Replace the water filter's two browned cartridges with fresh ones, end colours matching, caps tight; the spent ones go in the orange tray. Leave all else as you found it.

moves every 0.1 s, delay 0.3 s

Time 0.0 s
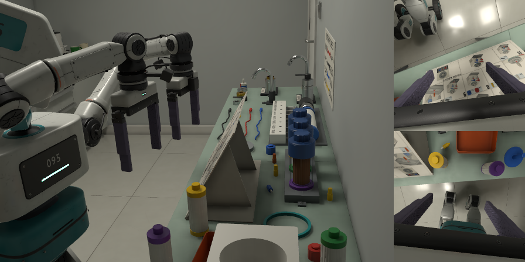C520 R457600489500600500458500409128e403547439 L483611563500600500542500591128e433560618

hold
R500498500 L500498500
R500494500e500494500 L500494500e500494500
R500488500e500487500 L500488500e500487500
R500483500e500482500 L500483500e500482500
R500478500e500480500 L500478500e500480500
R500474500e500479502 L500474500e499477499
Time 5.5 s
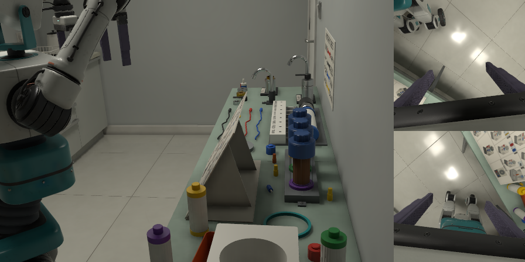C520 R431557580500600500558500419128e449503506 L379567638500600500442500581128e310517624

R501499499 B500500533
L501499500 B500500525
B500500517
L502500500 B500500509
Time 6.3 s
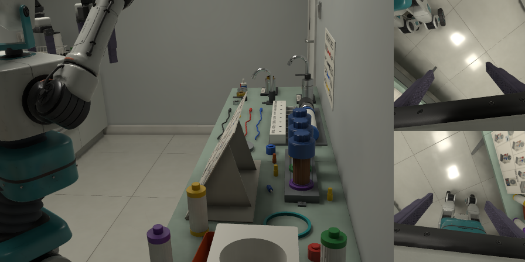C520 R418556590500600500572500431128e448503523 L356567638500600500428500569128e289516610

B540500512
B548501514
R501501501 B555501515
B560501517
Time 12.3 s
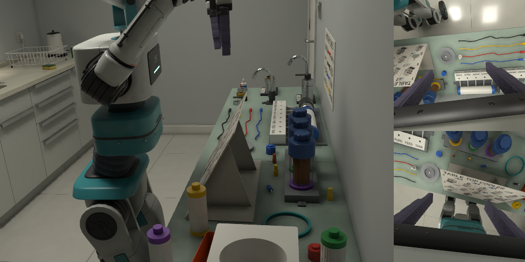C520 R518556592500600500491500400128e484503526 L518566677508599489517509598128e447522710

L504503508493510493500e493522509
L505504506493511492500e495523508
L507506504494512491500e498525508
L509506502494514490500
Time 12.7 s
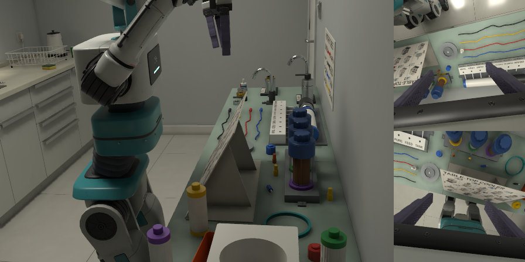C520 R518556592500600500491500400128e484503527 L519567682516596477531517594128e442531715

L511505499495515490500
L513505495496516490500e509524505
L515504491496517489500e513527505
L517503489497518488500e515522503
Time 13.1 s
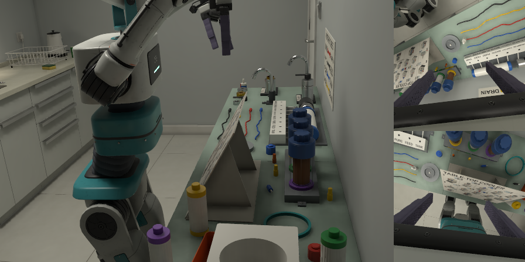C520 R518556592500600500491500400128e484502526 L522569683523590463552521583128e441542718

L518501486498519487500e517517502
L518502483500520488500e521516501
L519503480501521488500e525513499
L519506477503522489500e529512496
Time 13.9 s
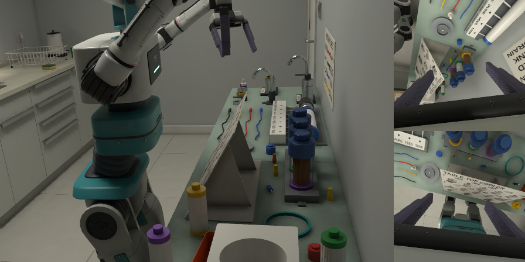C520 R518556592500600500491500400128e484502526 L537573669523580445593498536128e458559719

L511518480513524496500e529488488
L508516484514523496500e528486487
L507514488515521497500e524485487
L507512492514520498500e521485487
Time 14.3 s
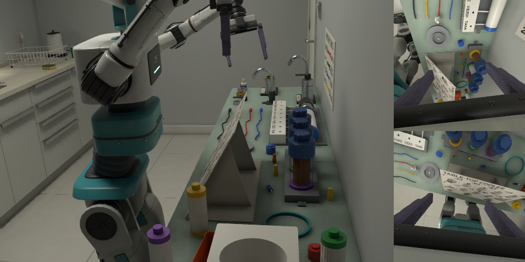C520 R518556592500600500491500400128e485503526 L543580658511587452599486496128e472557715

L507509496514518498500e518484487
L506507498514516498500e514482488
L505504500512514498500e512484489
L504502502511513499500e511486489
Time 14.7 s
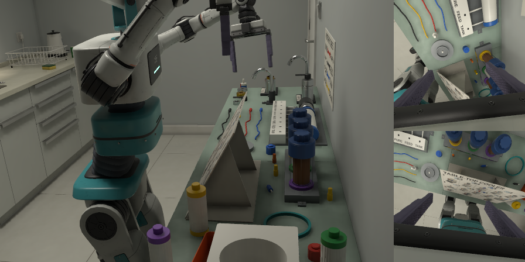C520 R518556592500600500491500400128e484503527 L546586654502595468592486465128e484551709

L504501504510511499500e509487490
L504500504509509499500e506488492
L503500504508507499500e504489493
L502499503506505500500e504492494
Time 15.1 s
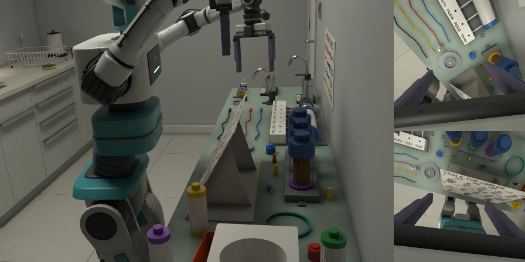C520 R518556592500600500491500400128e485503527 L549588654500599489580493440128e489543703

L501499502503503500500
L501500501
L500500501501500500500
L500500500
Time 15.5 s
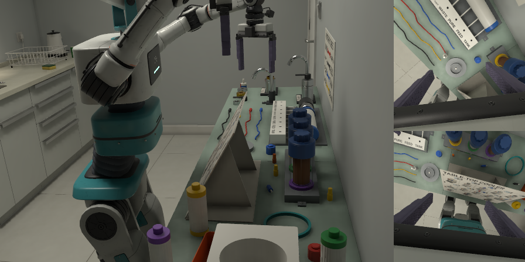C520 R518556592500600500491500400128e485503527 L550587655500600499574499433128e492539700

hold
hold
R504507493500499498460 L504502493500504500460
R509516483501497495460 L509504483500508500460
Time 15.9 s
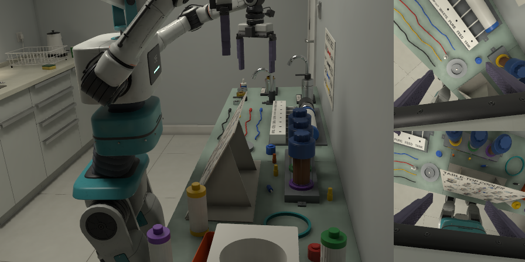C520 R518556592500600500491500400128e485503527 L550587656500600500573500432128e492539699

R516524472502495493460 L516507471500513500460
R520530465502495491500 L521509463500518500500e524494473
R521533463501495490465e498506457 L523511460500520500460
R521533463501494490500e496507459 L523510459499520499465
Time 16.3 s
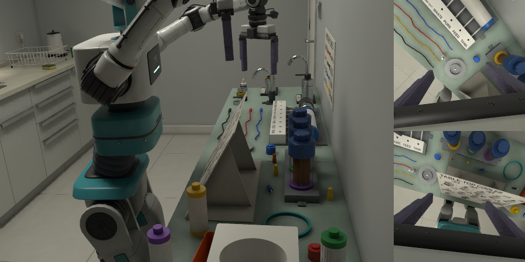C520 R521561587505600501494501400118e485503521 L553589651500600500567500426128e495538697

R521533463501494490500 L523510459499519499500
R521533463501494490500 L523510459500519499500
R521533463500494489500 L523511459500520499500
R521533463500495489500 L523510459499520499500
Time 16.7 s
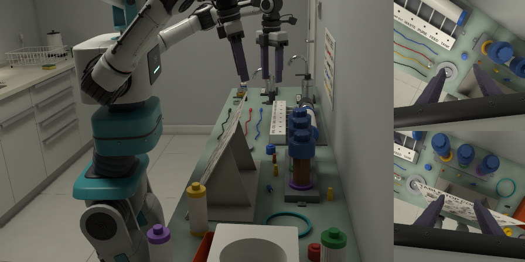C520 R530576571520598504503504400072e484506503 L562593633499600500542500409067e505537683

R520534465500495489500e493516469 L523510460499519499500
R518535468500495490500e493516473 L522510462500518499500
R514532475499495492500 L517508470500515499500
R510526482499496493500 L512505479500510499500
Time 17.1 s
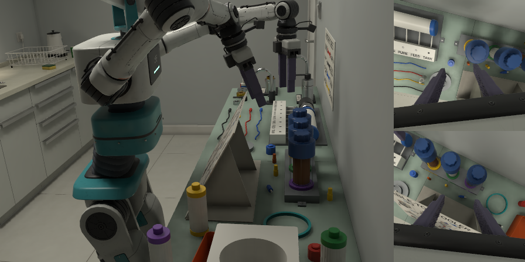C520 R539591554536593507512503401072e482513485 L572598614500600500513500401067e515540665

R505514491 L506502490500505499500
hold
R500500500
L501500501
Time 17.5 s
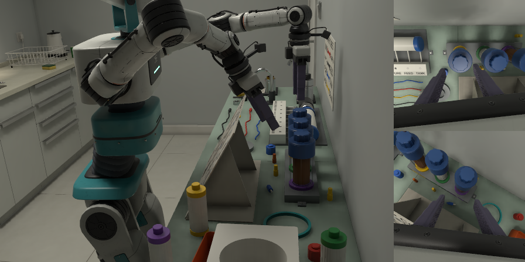C520 R544604544546589509519500402072e479520476 L578601602500600500493500400067e519543648

R500500500
hold
L500502500
L500510500
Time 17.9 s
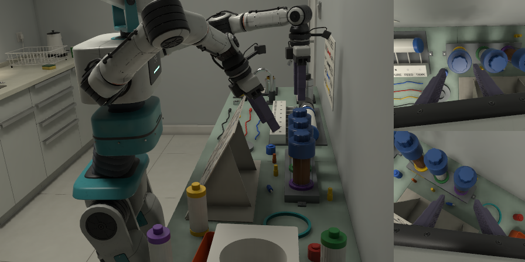C520 R544604544546588509519500402072e479521475 L579601602500600500492500400067e519543647

L500519500
L500527500500501501500e501510503
L500530499
L500524499
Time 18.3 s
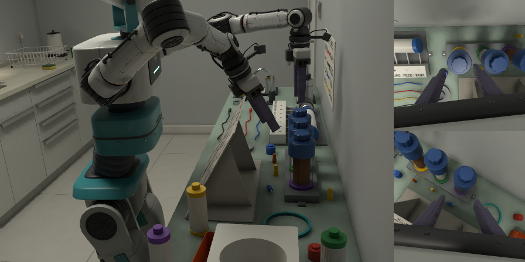C520 R544604544546588509519500402072e479521475 L579604602500600500492500400067e519544647

L500515499
L500507500
hold
hold
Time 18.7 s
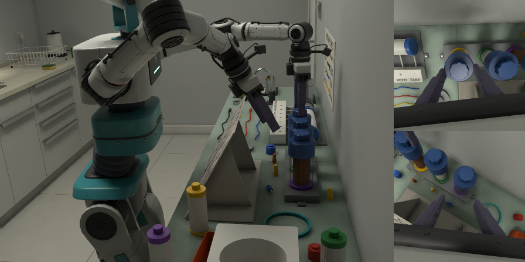C520 R544604544546588509519500402072e479521475 L579615601500600500491500400067e520549648

L500499500499500500466
hold
hold
hold
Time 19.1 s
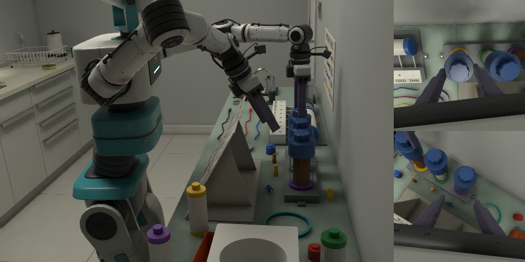C520 R544604544546588509519500402072e479521475 L579616601500600500492500400067e520550648

hold
hold
hold
hold
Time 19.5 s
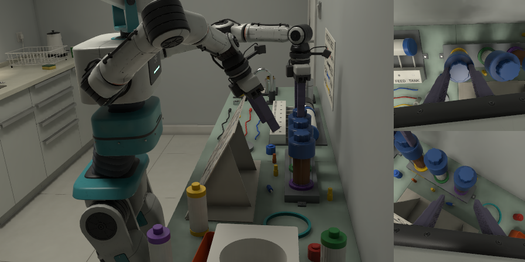C520 R544604544546588509519500402072e479521475 L579616601500600499491499400046e520550649

L500500500501477500500
L500500500501453500500e499496499
L500500500501445500500
L500500500501445500500
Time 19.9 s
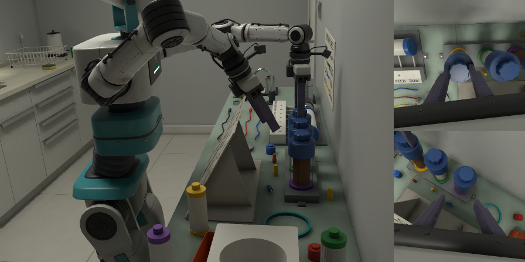C520 R544604544546588509519500402072e479521475 L579616601500600499496499400046e520550649

L500500500501445501500e499497497
L500500500501445501500
L500500500500445501500
L500500500500445501500e500498498
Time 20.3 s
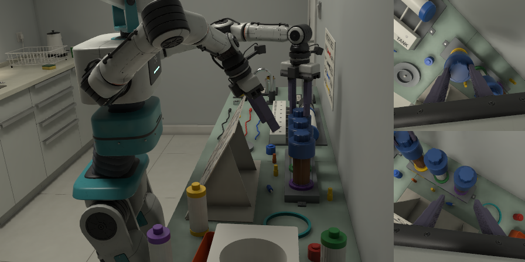C520 R544604544546588509519500402072e479521475 L579616601500600499570499429046e520549649

L500500500500445501500
L499500500500445501500e500496497
L499500500500445501500
L499500500499445501500
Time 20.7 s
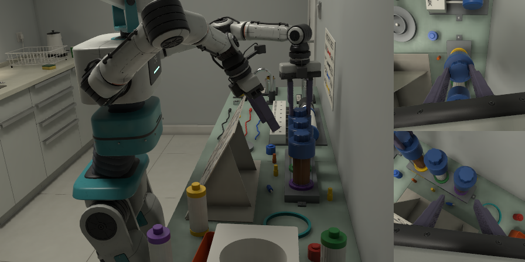C520 R544604544546588509519500402072e479521475 L579616601501600500600499505046e520547649

L499500500499445501500e500496498
L499500500499445501500
L499500500499445501500
L499500500499445501500e499497499
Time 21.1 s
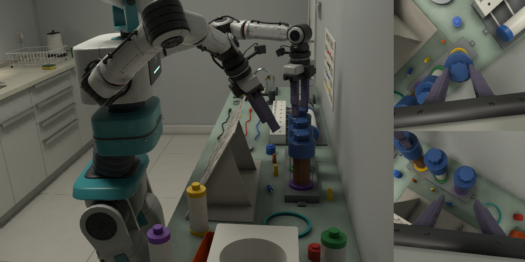C520 R544604544546588509519500402072e479521475 L579616601501600500563499578046e520546648

L499500500499446501500
L499500500499446501500
L499500499499445500500e498495501
L499500499499449500511
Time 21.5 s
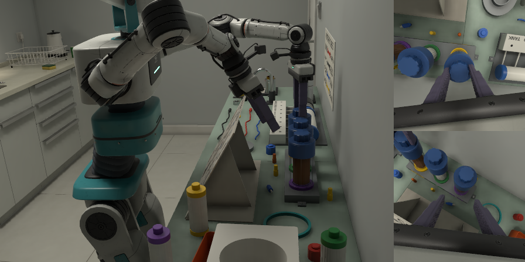C520 R544604544546588509519500402072e479521475 L579616602500600501484499599046e519544647

L499500499499468500500
hold
hold
hold
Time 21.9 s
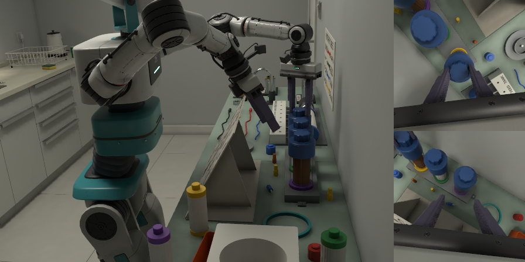C520 R544604544546588509519500402072e479521475 L579616602500600501420499560046e519543646

hold
L501500500499504500500
L500500500499523500500
L500500500500544500500e500502501
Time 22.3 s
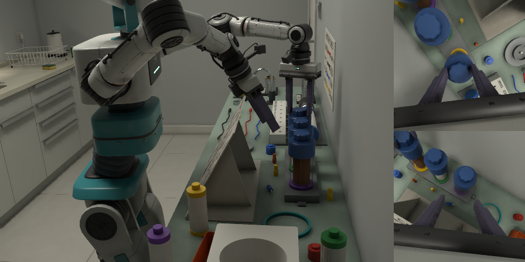C520 R544604544546588509519500402072e479521475 L578616601500600500418499557057e519543646

L500500501500553499500
L500500500500554499500
L500500500500555500500e501504500
L500500500500555500500
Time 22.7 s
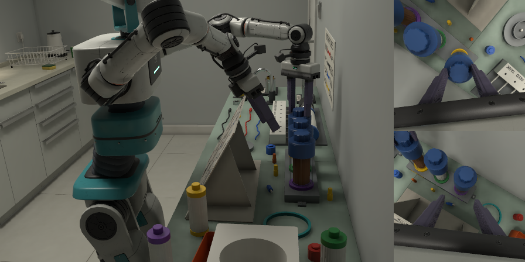C520 R544604544546588509519500402072e479521475 L579616601500600500451500587057e519544647

L500500500500555500500e500502500
L500500500500555500500
L500499500500555499500
L500500500500554499500e501501501
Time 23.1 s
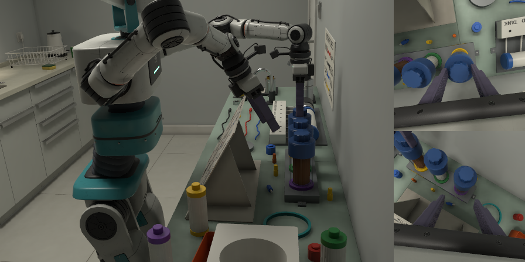C520 R544604544546588509519500402072e479521475 L579616601500600499532501595057e519545648

L500500500500554500500
L500500500500555500500
L500501500500555500500e500502500
L501500500500555499500
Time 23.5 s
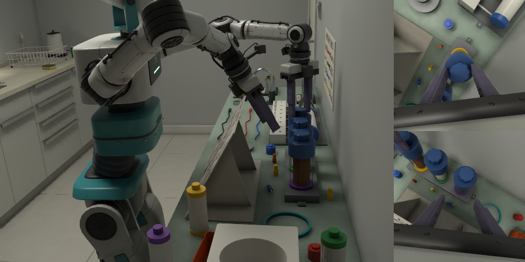C520 R544604544546588509519500402072e479521475 L579615601500600499592500540057e520546649

L500499499500555499500
L500500500500554500500
L500501501500554500500e500501500
L500501500500555499500
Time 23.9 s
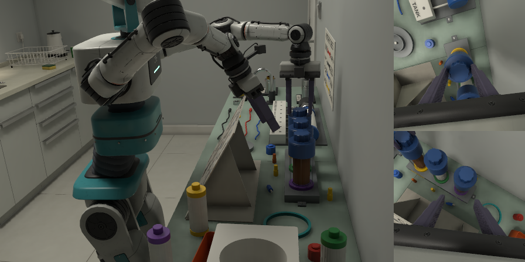C520 R544604544546588509519500402072e479521475 L579615601500600499591500458057e520548648

L500499500500555499500
L500500500500551500500e500502500
L500500500500531500500
L500500499500511500500
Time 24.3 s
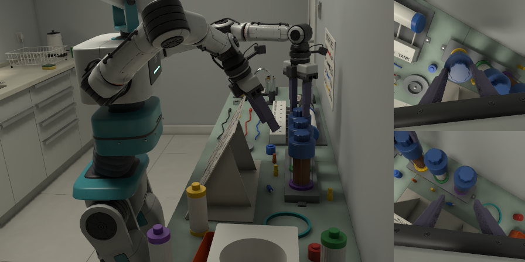C520 R544604544546588509519500402072e479521475 L579616601500600500530500405057e520549649

L500500500
L500500500500500500477
hold
hold
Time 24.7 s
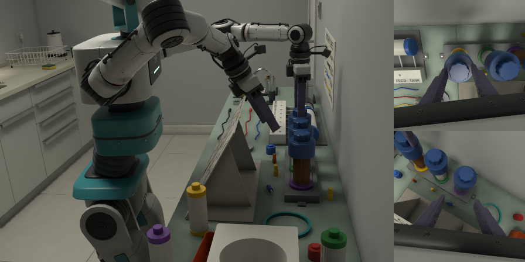C520 R544604544546588509519500402072e479521475 L579616601500600500491500400057e520549649

hold
hold
hold
L500500500500496500500
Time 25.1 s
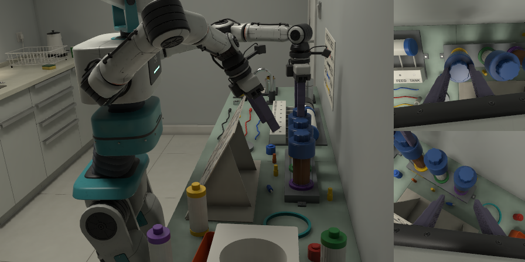C520 R544604544546588509519500402072e479521475 L579616601500600500491500400046e520549649

L500500500500476500500
L500500500500456500500e500497499
L500500500500447500500
L500500500500445500500
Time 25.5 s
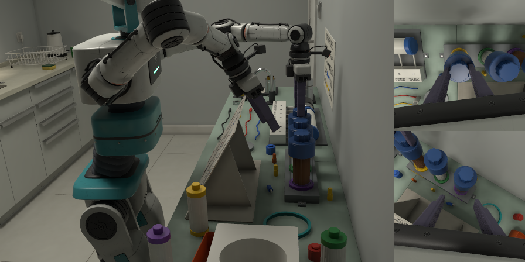C520 R544604544546588509519500402072e479521475 L579616601500600500499500400046e520549649

L500500500500445500500e500496499
L500500500500446500500
L500500500500446500500
L500500500500445500500e499497500
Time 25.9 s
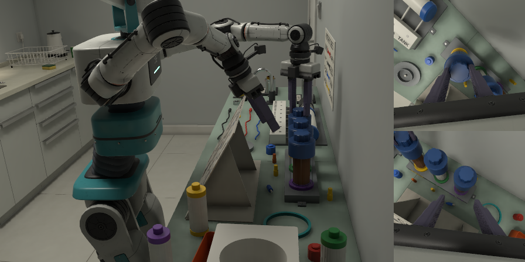C520 R544604544546588509519500402072e479521475 L579615601500600500571500430046e520549649

L500500501500445500500
L500500501500445500500
L499500501500445501500e499496499
L499500500500445501500
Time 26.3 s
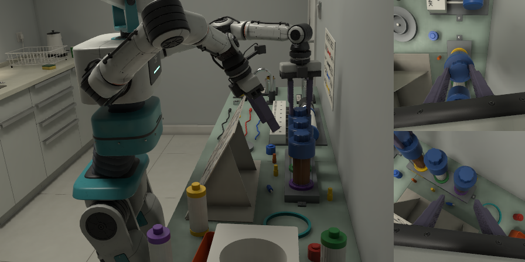C520 R544604544546588509519500402072e479521475 L579615601500600500600500505046e520547648

L499500500500445501500
L499500500500445500500e499496500
L499500500500445500500
L499500500499445501500
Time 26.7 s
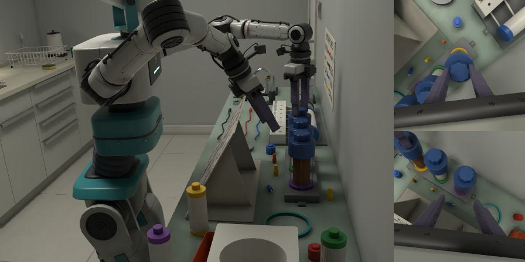C520 R544604544546588509519500402072e479521475 L579615601500600500563500578046e520546648

L499500500499446500500e500494499
L499500500499446500500
L499500499499445500500
L499500499499449500511
